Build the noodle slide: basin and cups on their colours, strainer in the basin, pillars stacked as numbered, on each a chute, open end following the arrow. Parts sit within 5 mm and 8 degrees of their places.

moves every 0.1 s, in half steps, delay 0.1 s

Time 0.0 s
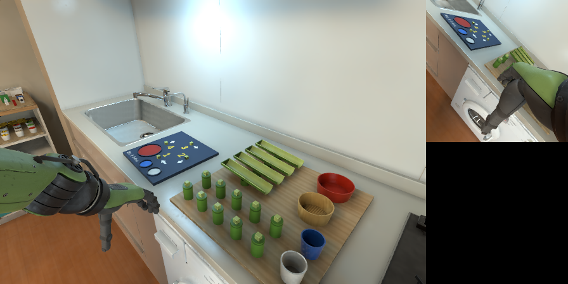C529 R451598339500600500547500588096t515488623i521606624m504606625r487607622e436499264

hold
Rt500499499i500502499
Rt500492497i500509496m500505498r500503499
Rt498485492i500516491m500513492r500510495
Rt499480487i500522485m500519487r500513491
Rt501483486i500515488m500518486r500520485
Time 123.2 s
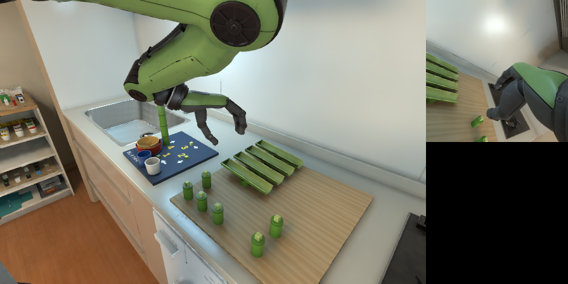C529 R508563374543590492589460523050t515514624i521578625m504579625r488579622e510492327

R568528424506532480500
R548538418510536490500
R529554414513536502500
R516572421515532510500
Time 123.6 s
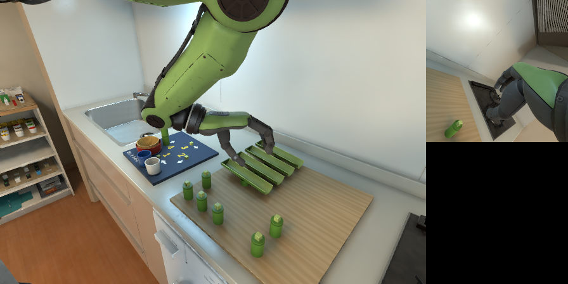C529 R522568358552584485585447504050t515514624i521578625m504579625r488579622e509491324

R507588441518524522500
R506600463519516529500
R506606480521508533500
R507606490521504533500
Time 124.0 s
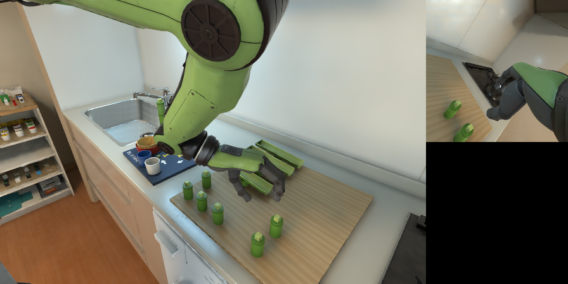C529 R524586345538591487590460482050t515514624i521578625m504579625r488579622e503499311

R504594496516502529500
R501576499511500523500
R497544500507498513500
hold
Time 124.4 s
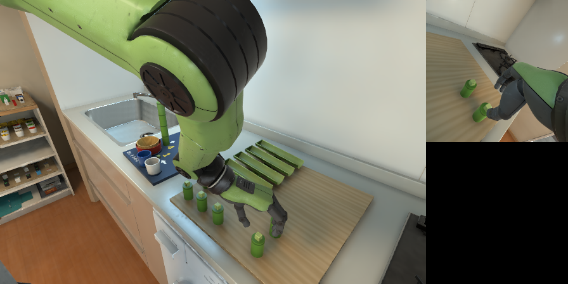C529 R524606344519598497595481477050t515514624i521578625m504579625r488579622e496508303

R499500501500500500500
hold
R500500500
R500504500t500505500i500496500m500496500r500496500
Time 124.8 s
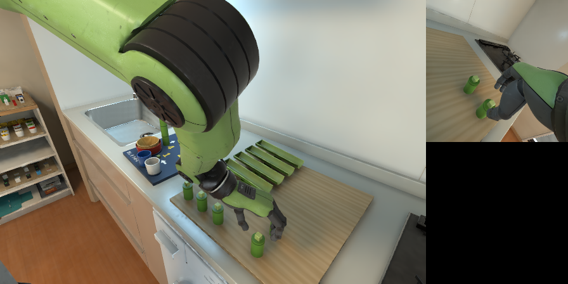C529 R524608344517599498596483477050t515514624i521578625m504579625r488579622e495509302

R501522499499504501500i500495500m500495500r500495500
R499542499498510504500t500505500r500495500
R497548500497510506500t500504500i500495500m500495500r500495500
R499540501498508504500t500504500i500495500m500495500r500495500
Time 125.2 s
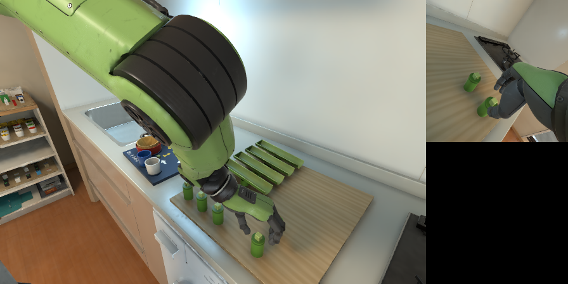C529 R524612344515599497595485474041t515519624i521574625m504574625r488575622e492515301

R500524500500504503500t500504500i500495500m500495500r500495500
R500510500t500504500i500495500m500495500r500495500
Rt500505500i500495500m500495500r500495500
R500500500t500505500i500495500m500495500r500495500
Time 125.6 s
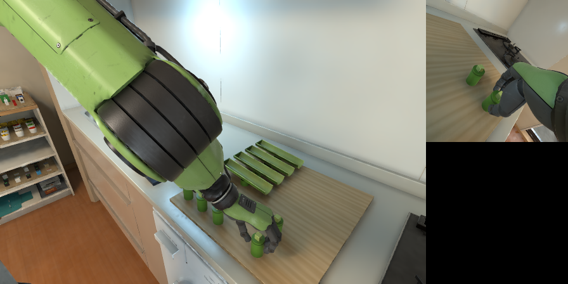C529 R524618344512599496595487471031t515523625i521568625m504569625r488569622e487521301

Rt500500499i501500500m500498500r500495500
Rt501511497i500495498m500498499r500496500
Rt502522494i499489497m501495498
Rt502529490i499484495m501492497
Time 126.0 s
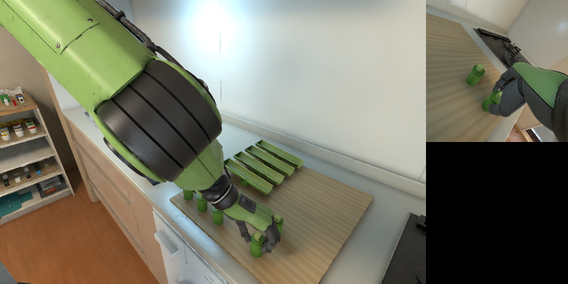C529 R524618344512599496595487471027t515524624i521566625m504566626r488563622e487521301

Rt502527491
R500496500t502527491i499483495m500490497r500499500
R499490501t502526491m500490496
R497476503497498497500
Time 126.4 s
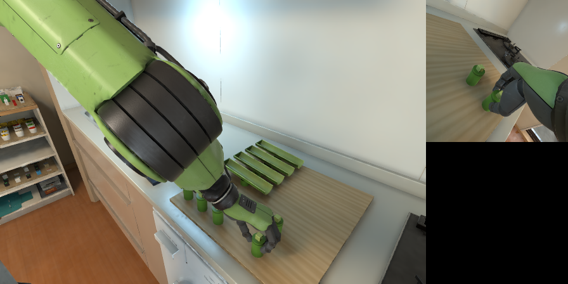C529 R524618344512599496595487471024t516527624i521566625m504567626r488561622e488521301

R496460504493494493500m501490496
R494438511489488491500
R490424521486482488500
R481426546490478493500
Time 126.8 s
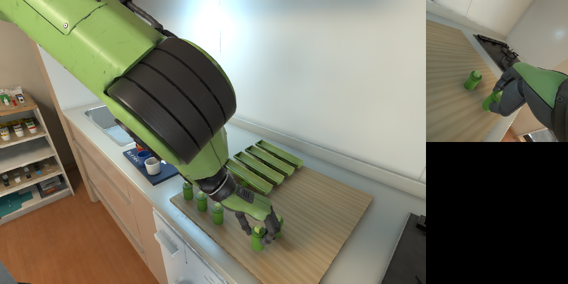C529 R523610345517598492595482475024t516527624i521566626m504566625r488561622e492516302

R470440573496476498500
R463464591503474506500
R461484601507474513500
R463496602508472514500
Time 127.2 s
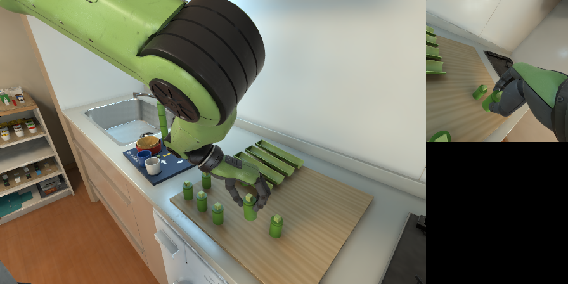C529 R518597358520598492598479493024t516527624i521566626m504566625r488561622e498510307

R465500605505470514500
R467500607504468513500
R467500607504466510500
R464498607504464510500
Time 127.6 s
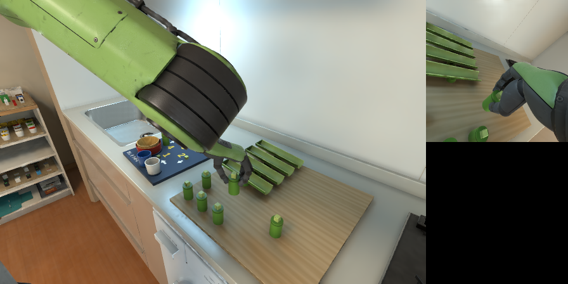C529 R510597380511599499599489513024t516527624i521566626m504566625r488561622e493521311

R462500605503464509500
R462500605503462506500
R462500605504462504500
R461498604504464502500
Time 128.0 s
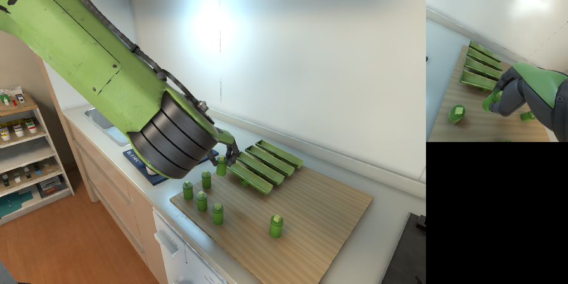C529 R503597402505600503593494537024t516527624i521566626m504566625r488561622e486535318

R460498605504464502500
R460500605503464500500
R458500604504466499500
R457500605504468499500
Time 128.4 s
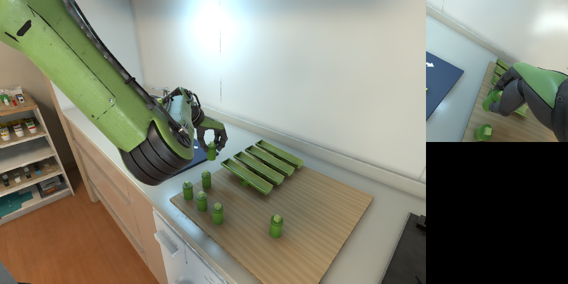C529 R495597424503600506580494560024t516527624i521566626m504566625r488561622e475547331

R458498604504470499500
R458498604503472497500
R457500602503472497500
R458500604504472496500
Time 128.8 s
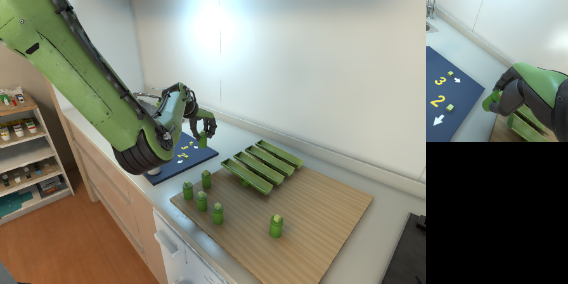C529 R486597446502600509565492575024t516527624i521566626m504566625r488561622e464554348

R458500604506474497500
R458500604506476497500t501526491i500483494
R460506602506478497500
R464530587504478496500
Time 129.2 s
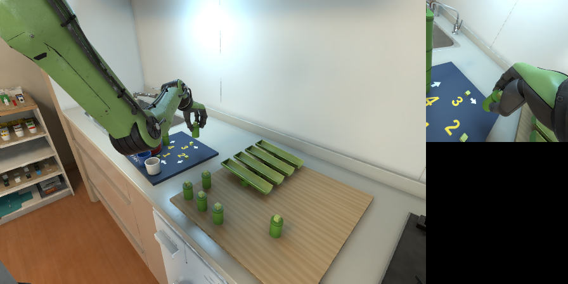C529 R477597467503599512550488586024t516527624i521566626m504566625r488561622e455554367

R469556569502480496500
R481570538499486496500
R493566515497490497500
R499544499
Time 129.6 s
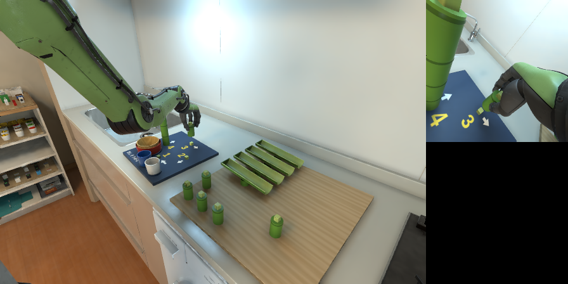C529 R471607483504599513537486592024t515527624i522565625m504566625r488561622e448550382

R500516497499498499500
Rt502523492i499486495
Rt502518495i499489497m500492497
hold
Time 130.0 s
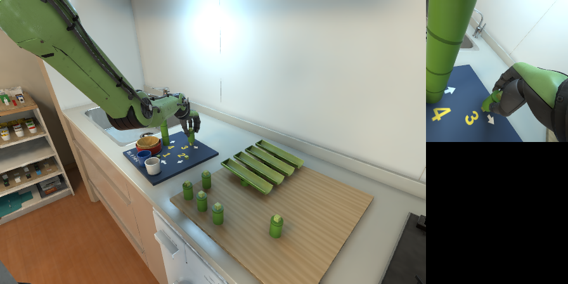C529 R471612483505599512535487593024t515527624i522565625m504566625r488561622e447549384

R501504499499502501500
R501506499497502503500
R501508499
R499508499
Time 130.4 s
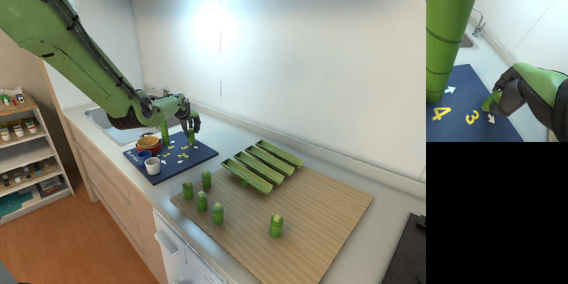C529 R471613482504599511536488593025t515526624i522565625m503566625r488561622e448548385

R499508499
R500510500
R500512500
R499514499
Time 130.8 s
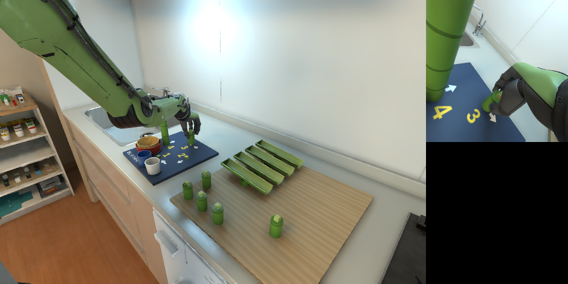C529 R471615482504599511536488593025t515526624i522565625m503566625r488561622e447548385

R500516497t502521494i499488496m501492497
R500516497500502503500t503523493i499486496m501491497
R500518497t503526492i499485495
R500522497t503527491i499484495
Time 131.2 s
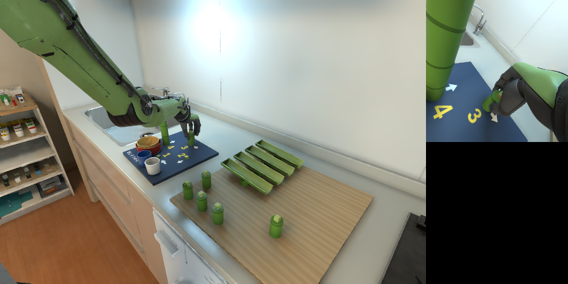C529 R471616482503599512536488592024t515526624i522565625m504566625r488561622e447547386

R500522497m500490497
hold
R500514497
hold
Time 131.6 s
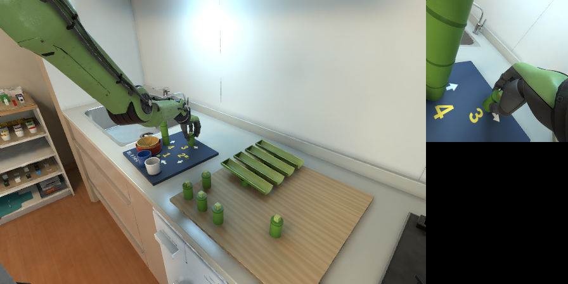C529 R471618482503599512537488592024t515527624i522565625m503566625r488561622e447547387

hold
R500512497t502518495i499490497m501493498
Rt500504499i500498499m500498499
R500510497t500499500i500501500m500501500r500501500
R500506497t500498500i500502500m500502500r500503500
R500488497t500497500i500503500m500503500r500504500
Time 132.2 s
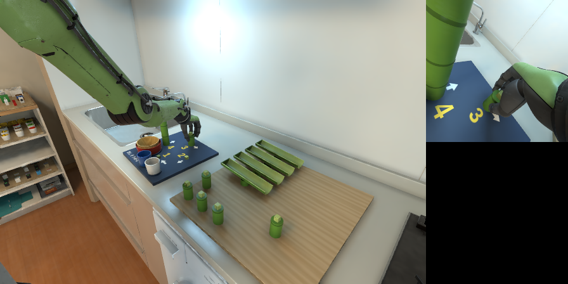C529 R471618482503599512537488592027t515525624i522566625m503568625r488561622e447547387

R502462496500502500500t500495500i500505500m500505500r500508500
R503434492501502499500t500490500i499513500m500512500r500514500
R503422477501504499500i499510500m500509500r500514500
R510438444499508499500
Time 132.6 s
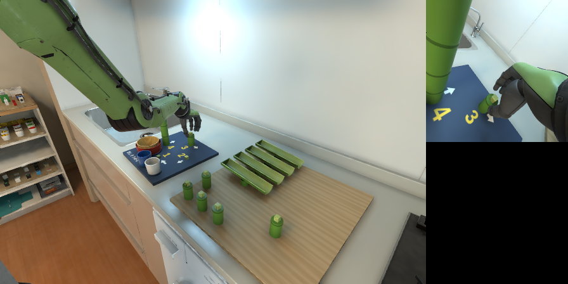C529 R471609481503599512538488592043t515518624i522576626m503576625r488573622e448549383

R516466410493510498500t500498500
R516488390493510498500
R518496386496510498500
R519500384496510498500
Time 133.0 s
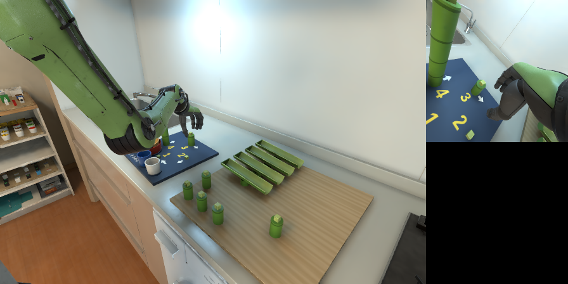C529 R474602463505600508543490590050t515514624i521579625m503579625r488579622e452555366

R518500386497510497500
R518500386499508499500
R518502386500506497500
R519502384
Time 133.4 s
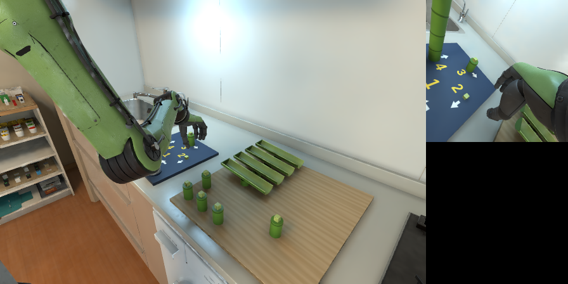C529 R478602439507599507549490587050t515514624i521579625m503579625r488579622e460556343

R519500384501502499500
R518500386501498501500
R519500387500496503500
R521500386496492504500
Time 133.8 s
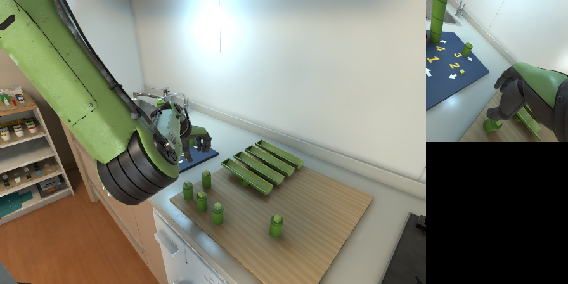C529 R482602415508599508549489586050t515514624i521579625m503579625r488579622e473546319

R519500387490488504500
R519502387482482504500
R516508396479480504500
R513524421486486508500
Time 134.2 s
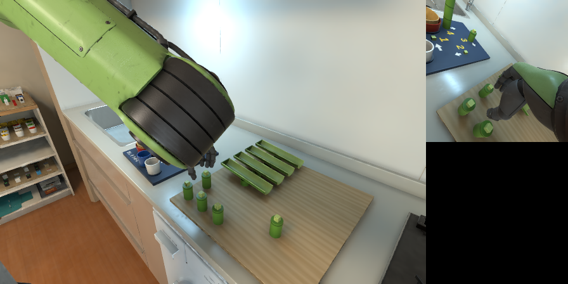C529 R487602392505600500540498592050t515514624i521579625m503579625r488579622e491522307

R510538449494496511500
R506530472500502508500
hold
hold
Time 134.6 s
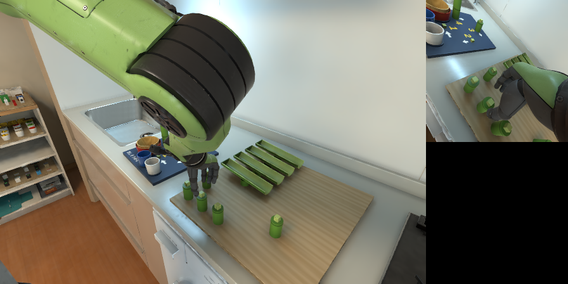C529 R488608382498600497537504593050t515514624i521579625m503579625r488579622e495513305

hold
R499522499503498497500t500505500i500496500m501496500r500496500
R494544497t500506500i500495500m501495500r500495500
R494548497506498497500i500495500m500495500r500495500
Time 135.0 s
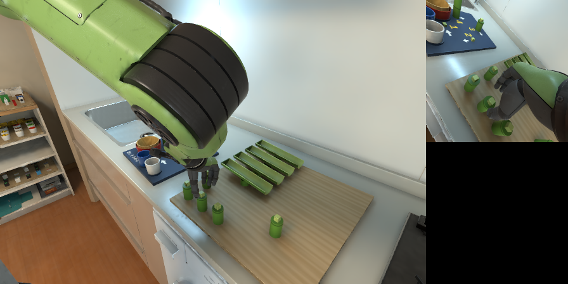C529 R488611382499600497536503593046t515516624i521577625m504577625r488577622e493515304

R496538498504500499500t500504500i500495500m500495500r500495500
R499524501t500504500i500495500m500495500r500495500
R500512503i500495500m500495500r500495500
R501504501t500504500i500495500m500495500r500495500
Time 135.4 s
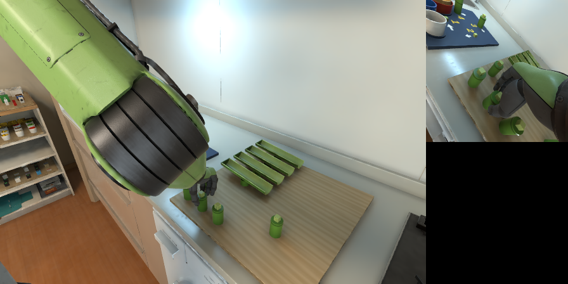C529 R487617382500600500536500593034t515522624i521571625m504571625r488571622e484525300

Rt500504500i500495500m500495500r500495500
Rt500504500i500495500m500495500r500495500
Rt499500500i500499500m500499500r500495500
Rt501511498i500495499m500498499
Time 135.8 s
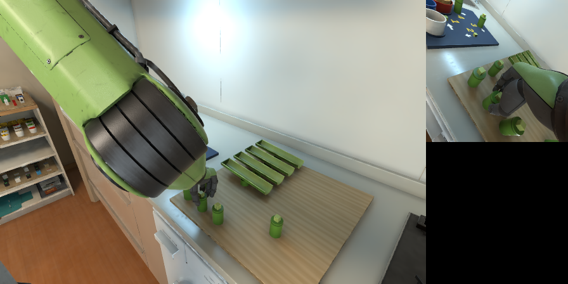C529 R488618382500600500536500593028t515524625i521566626m504566626r488565622e484525300

Rt502522494i499490497m500495498
Rt503529490i499485495m500492497
hold
Rt502527491i499482494m501489496r500498500
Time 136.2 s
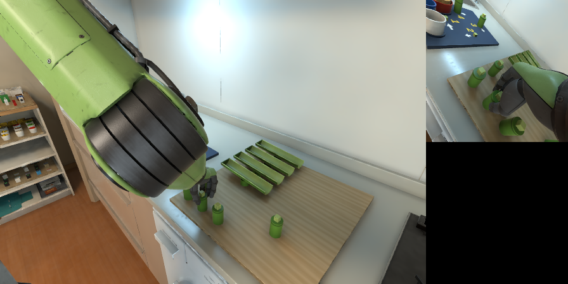C529 R488618382500600500536500593024t516528624i521566626m504567626r488562622e484525300

Rt502526491
Rr500498500
R499498501
R499492501
R499478501497500500500
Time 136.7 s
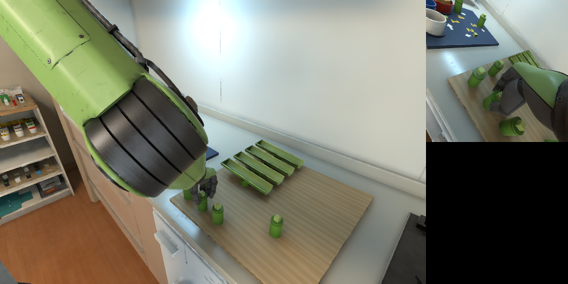C529 R488618382500600500537500593024t515527624i521566625m504567625r488560622e484525300

R498462504494500497500
R497442508492500494500
R493426518492500491500
R485424539497502489500
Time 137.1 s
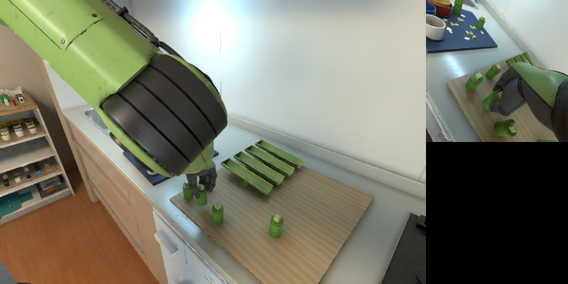C529 R487610383502600496537503593024t515527624i521566625m504567625r488560622e490519303

R482432562506508489500
R481456582516516493500
R482478594518520499500
R481492604516520499500
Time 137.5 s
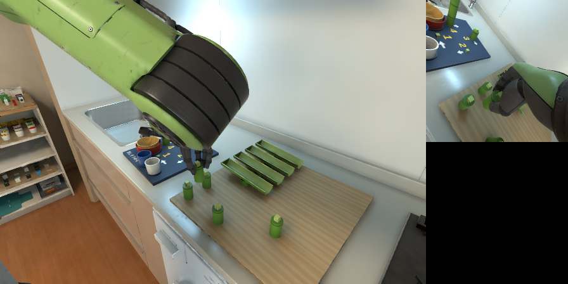C529 R485597394508600499542498591024t515527624i521566625m504567625r488560622e493520308

R482496609510516499500
R481496613504510499500
R482496611500506500500
R484494610496502501500
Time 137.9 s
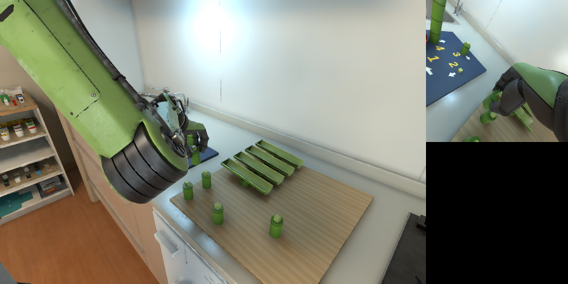C529 R481596416509599505552491585024t515527624i521566625m504567625r488560622e474544319

R485494609494500503500
R485494609494498503500
R486494607496496504500
R486494607496494504500
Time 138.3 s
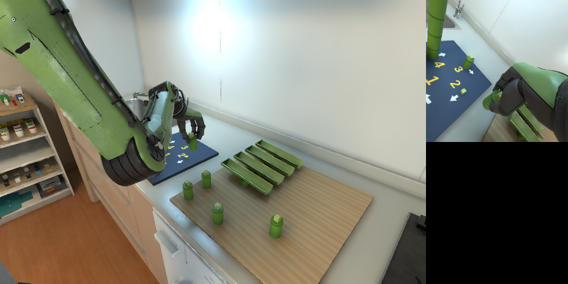C529 R477595439507600501553495585024t515527624i521566625m504567625r488560622e461555343

R486494607498492504500
R486494607500492506500
R485494606501492504500
R487496604501492504500
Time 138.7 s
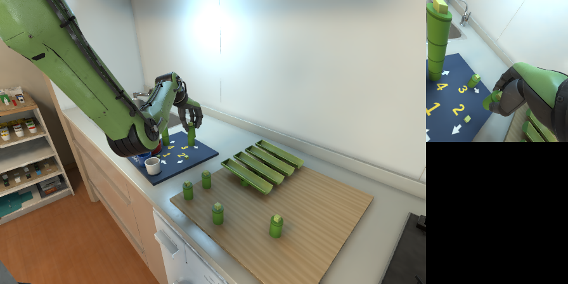C529 R474594461504600499548499587024t515527624i521566625m504567625r488560622e454555366

R485504597504492504500
R489520572503492503500
R495536541
R500528517499498501500
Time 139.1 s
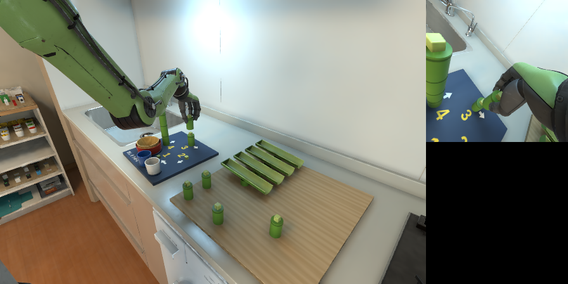C529 R471596481501600500543500590024t515527624i521566625m504567625r488560622e449548385

hold
R501500499
hold
Rt501526491
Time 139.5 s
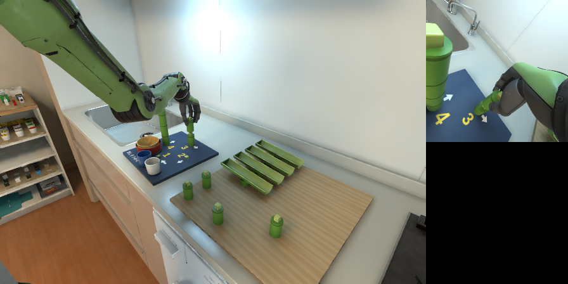C529 R471599483500600499542501591024t515527624i521566625m504567625r488560622e449546388

hold
R500502500501498499500
R499506499504498499500
R497510497506496497500
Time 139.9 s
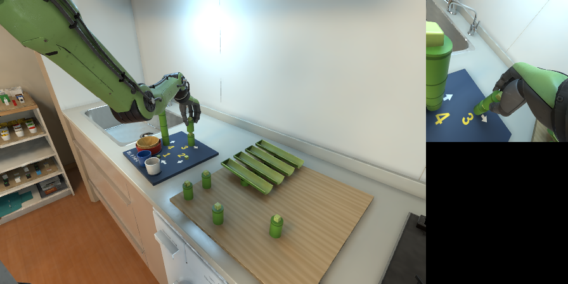C529 R471599483500600500542500591024t515527624i521566625m504567625r488560622e449546388

R497512497
R499512499
R500512500
R500512500
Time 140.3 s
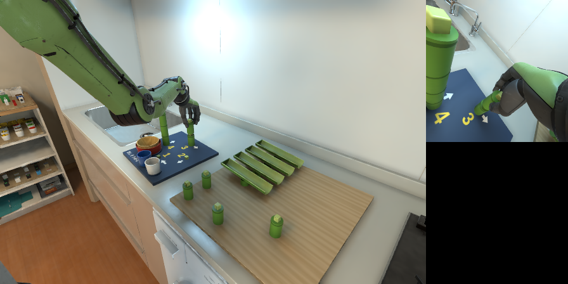C529 R471602482501600503540497591024t515527624i521566625m504567625r488560622e448547386

R500516500
R501518499499500501500
R501520499
R501522499
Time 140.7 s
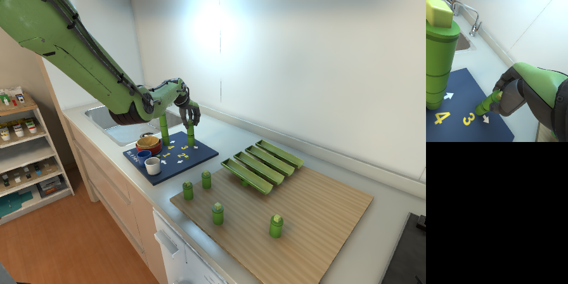C529 R471603483501600503540497591024t514527624i521566625m504567625r488560622e448547387

R500522497
hold
hold
R501512499t502521494i500486496m500491497
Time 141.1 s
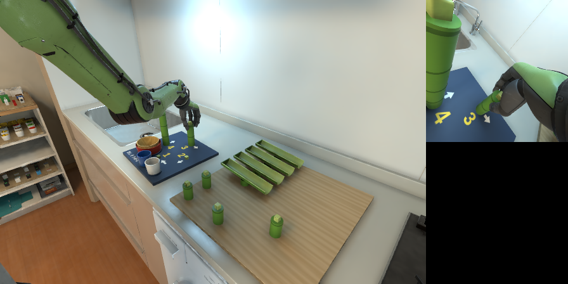C529 R471605483501600503540497591024t514527624i521566625m504567625r488560622e448546387

R501510499t501508498i500495499m500496499
Rt500499500i500501500m500501500r500501500
R501506499t500498500i499502500m500502500r500502500
R500490497t500498500i499503500m500504500r500504500
R502468496501502499500t500497500i500504500m500504500r500505500
R503444489503502497500t500490500i500511500m500510500r500517500
